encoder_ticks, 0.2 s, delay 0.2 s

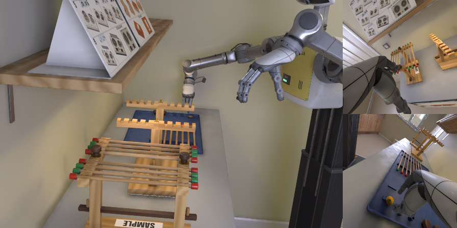R joints -14 76 -1 72 121 -75 -100, 327 -688 56, 1 3 -100, 40 92 3, 17, tips 15 27 134, 17 74 135, 7 47 81, -11 43 72. L joints 23 86 7 130 79 -89 46, 519 429 461, 0 0 -100, -100 0 0, 104, tips 9 10 133, 25 -112 135, 6 -113 135, -11 -113 131. Torso joints 891. Base. Camera 1093 1421 755, -28 -91 -31, -96 28 6
1888,2910,2039,2872,3428,1191,911,17,15,27,134,17,74,135,7,47,81,-11,43,72,2307,3022,2131,3528,2952,1040,2566,104,9,10,133,25,-112,135,6,-113,135,-11,-113,131,891,0,0,2048

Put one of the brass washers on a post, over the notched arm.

1881,2885,2032,2869,3413,1207,901,20,15,25,134,17,76,135,7,47,81,-10,43,71,2308,3022,2129,3527,2951,1040,2566,104,9,10,133,25,-112,135,6,-113,135,-11,-113,131,891,0,0,2048
